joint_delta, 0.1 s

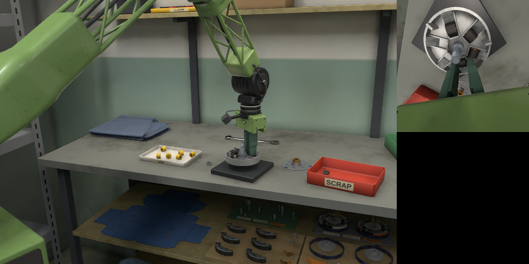R joints 1 52 94 0 35 21, 928 -10 51, 0 0 -100, 37 93 0, 19. Torso joints 725. Base. Camera -60 -734 511, 69 66 -30, 68 -73 -4

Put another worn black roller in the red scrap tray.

R500500500500500500481 B500500500
